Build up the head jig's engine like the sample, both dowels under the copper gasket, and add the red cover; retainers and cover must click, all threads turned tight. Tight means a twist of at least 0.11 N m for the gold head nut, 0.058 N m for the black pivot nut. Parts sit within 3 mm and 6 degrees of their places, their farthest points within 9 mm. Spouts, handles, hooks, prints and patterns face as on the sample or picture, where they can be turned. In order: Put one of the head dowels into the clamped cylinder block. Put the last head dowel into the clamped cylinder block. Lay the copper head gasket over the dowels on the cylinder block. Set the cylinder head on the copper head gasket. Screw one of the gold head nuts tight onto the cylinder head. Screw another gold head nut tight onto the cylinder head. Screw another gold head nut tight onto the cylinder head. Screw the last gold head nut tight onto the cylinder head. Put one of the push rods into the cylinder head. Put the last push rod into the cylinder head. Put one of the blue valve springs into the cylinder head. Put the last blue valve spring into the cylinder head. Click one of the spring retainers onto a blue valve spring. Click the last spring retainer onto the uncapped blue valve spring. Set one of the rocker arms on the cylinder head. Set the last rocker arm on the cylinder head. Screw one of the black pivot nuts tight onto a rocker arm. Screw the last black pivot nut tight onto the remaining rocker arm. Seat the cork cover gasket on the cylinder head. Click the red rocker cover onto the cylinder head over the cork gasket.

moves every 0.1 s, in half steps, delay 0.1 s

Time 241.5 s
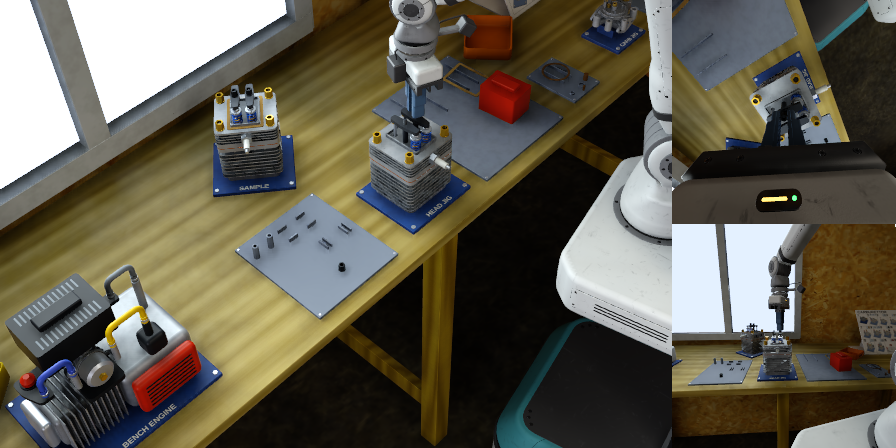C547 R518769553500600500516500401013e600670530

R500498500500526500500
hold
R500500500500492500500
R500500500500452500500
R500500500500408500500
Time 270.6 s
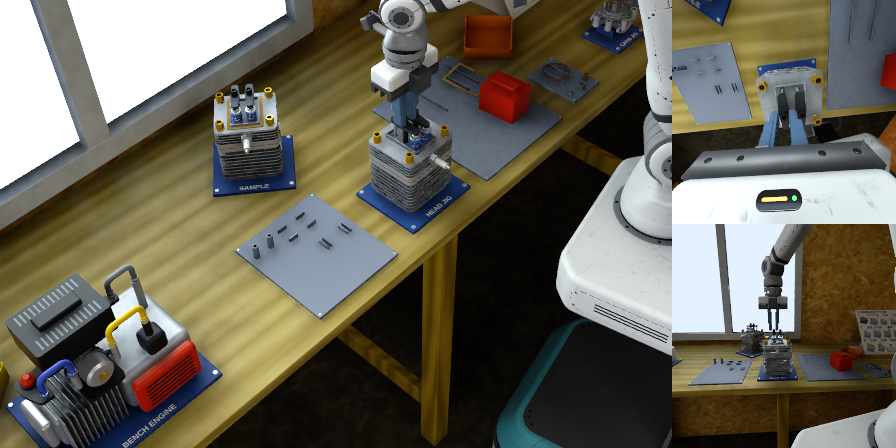C547 R514769548500600500559500581014e597671530

R500500500500382500500
R500500500500384500500
R500500500500384500500
R500500500500382500500
R500500500500382500500
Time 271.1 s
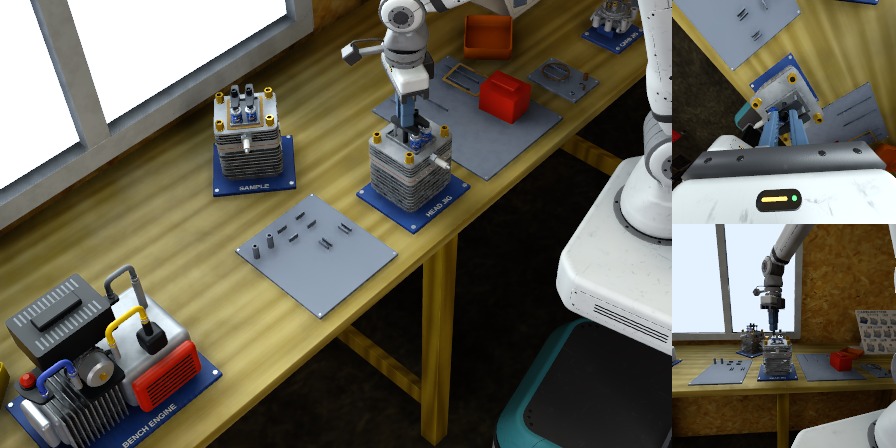C547 R514769548500600500456500590014e597671530

R500498500500382500500
R500498500502382501500
R500500500502382501500
R502500501500382500500
R500500500500382500500
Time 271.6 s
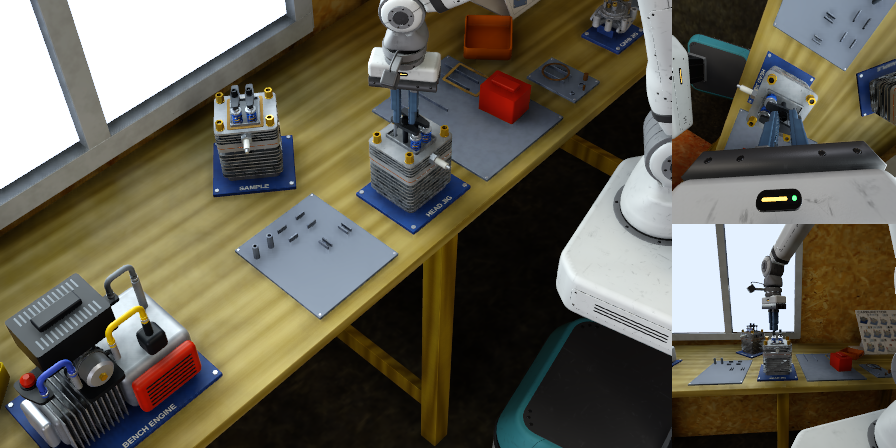C547 R514769548500600500400500502014e597671530

R500500500500390500492
R500500500500430500500
hold
hold
hold
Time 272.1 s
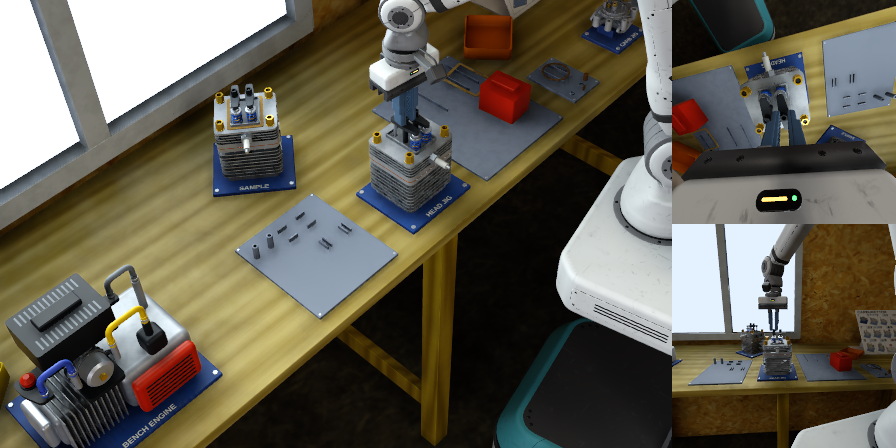C547 R514769548500600500419500442009e597671530

hold
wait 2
R500498500500548500500
R500498500500596500500
R500498500500616500500
R500498500500618500500
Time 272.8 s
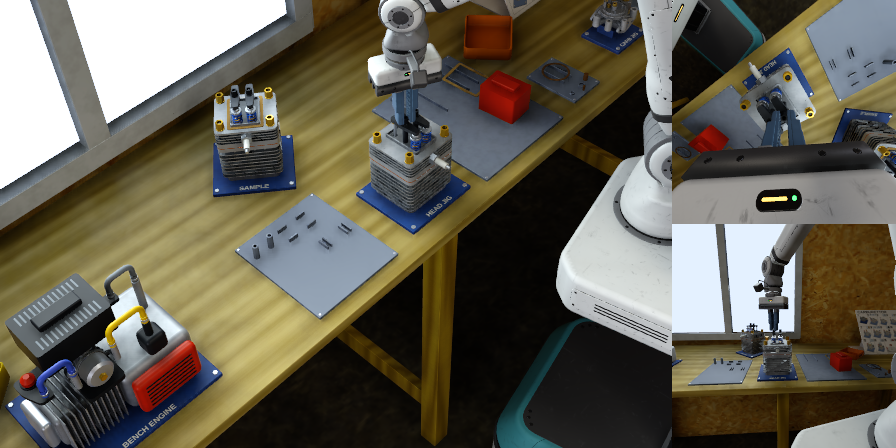C547 R514769548500600500400500494009e597671530

R500498500500618500500
R500498500500618500500
R500498500500618500500
R500498500500618500500
R500498500500618500500
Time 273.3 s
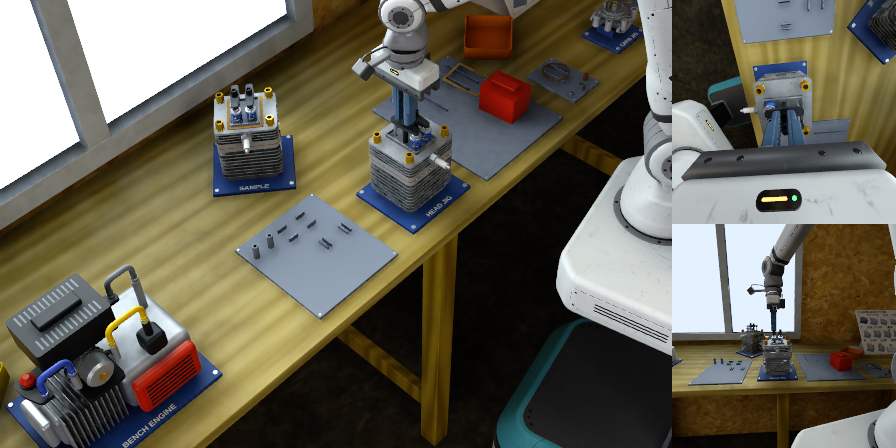C547 R514769548500600500449500586009e597671530

R500498500500618500500
R500498500500618500500
R500498500500618500500
R500498500500618500500
R501500498500618500500
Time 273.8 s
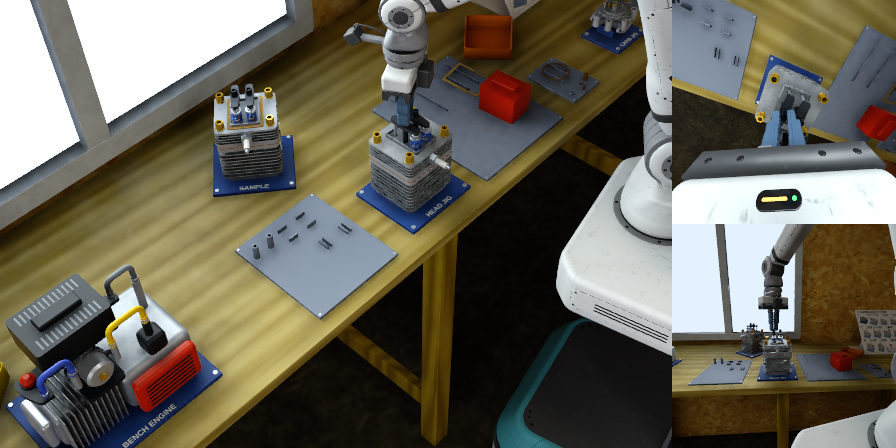C547 R514769548500600500553500585009e597671530

R501498498500618500500
R501498498500616500500
R501498498500616500500
R501498498500618500500
R501498498500618500500
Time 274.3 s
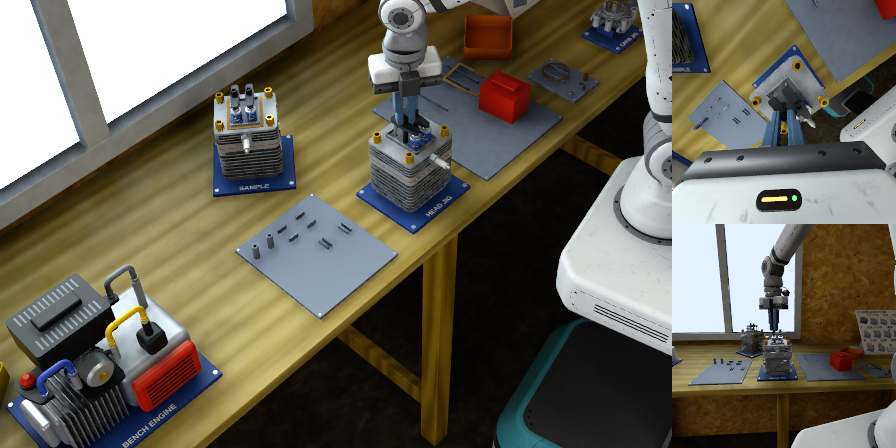C547 R514769548500600500600500493009e597671530

R501500498500618500500
R501498498500618500500
R501498498499618502500
R498498499499618502500
R498498499500610500505
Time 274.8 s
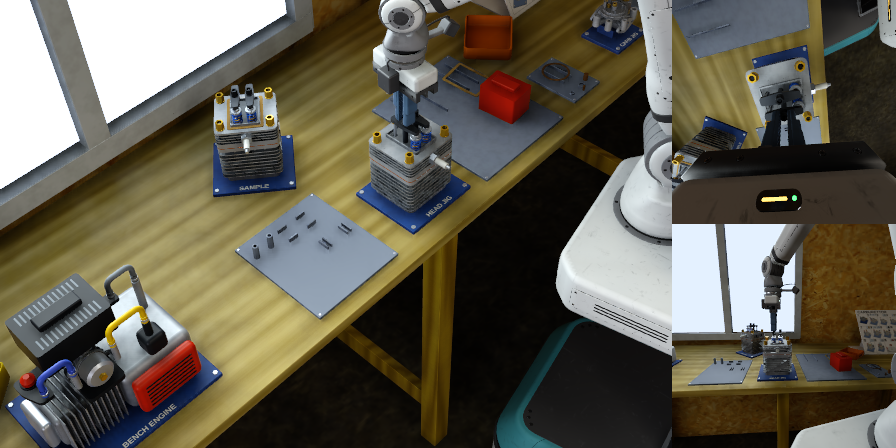C547 R514769548500600500540500408009e597671530

R498498499500570500500
hold
R501500498500504500500
R502500501500492500500
R502500501500452500500
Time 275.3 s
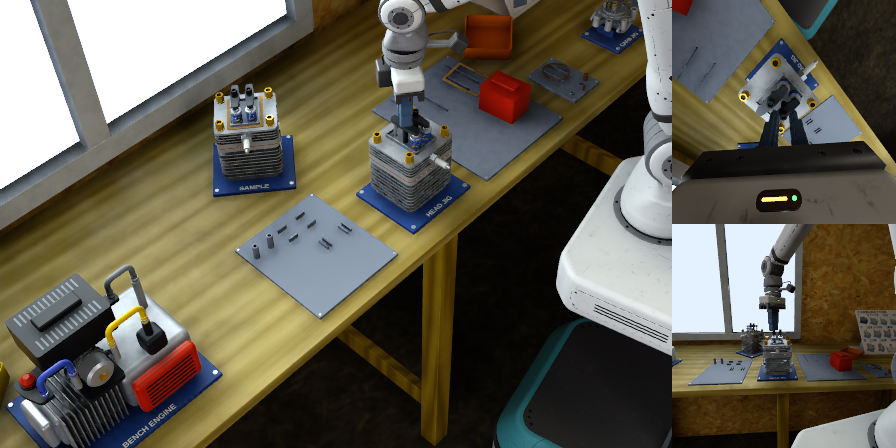C547 R514769548500600500511500401014e597671530

R500500500500412500500
R500500500500392500500
R500500500500388500500
R500500500500386500500
R500500500500386500500
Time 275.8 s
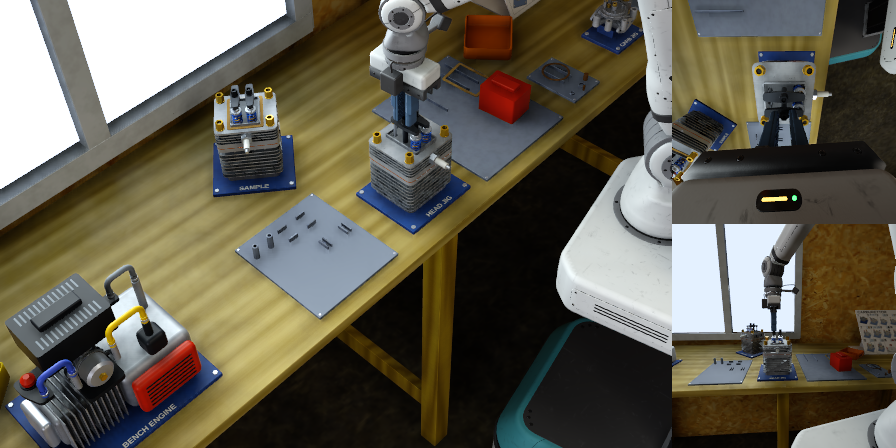C547 R514769548500600500587500451014e597671530

R500500500500388500500
R502500501500388500500
R500500500500386500500
R500500500500386500500
R500500500501388498500
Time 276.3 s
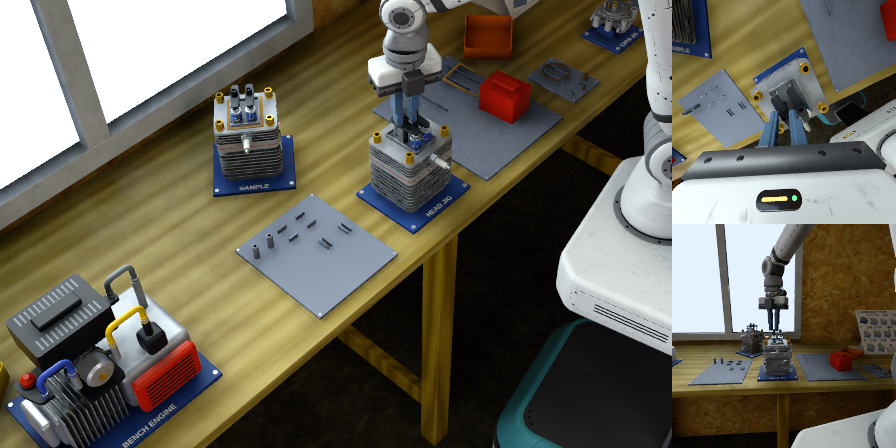C547 R514769548500600500586500551014e597671530

R500498500500388500500
R500498500500386500500
R500500500500386500500
R500500500500388500500
R500500500500388500500
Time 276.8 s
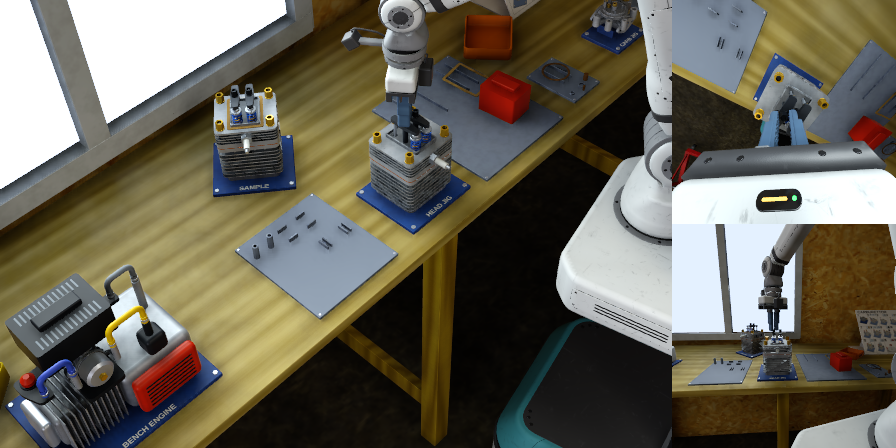C547 R514769548500600500499500600014e597671530

R502498501500386500500
R500498500500386500500
R500500500500388500500
R500500500500396500492
R500500500500434500500
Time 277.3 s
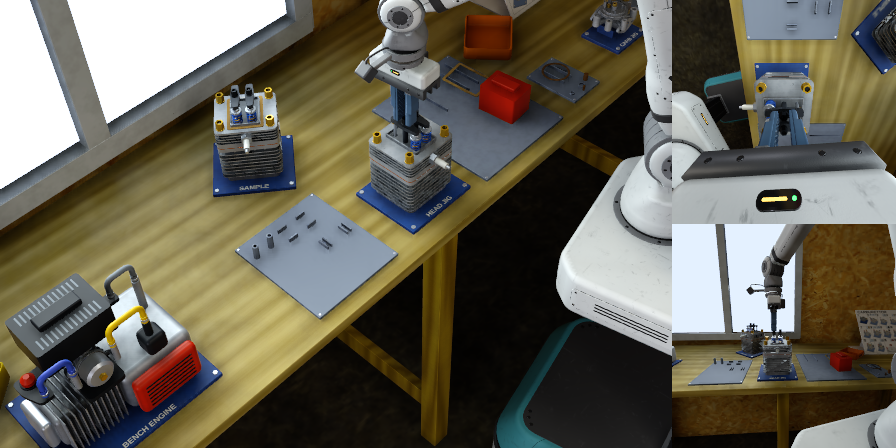C547 R514769548501600500414501551014e597671530

R500500500500474500500
R500500500
hold
hold
R500500500500546500500
R500500500500590500500
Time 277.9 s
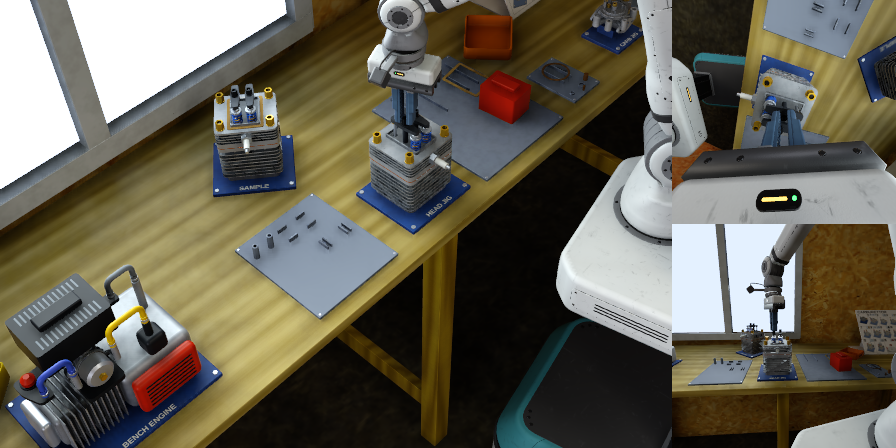C547 R514769548501600500410501544009e597671530

R500500500500608500500
R500500500500608500500
R500500500500608500500
R500500500500610500500
R500500500500610500500
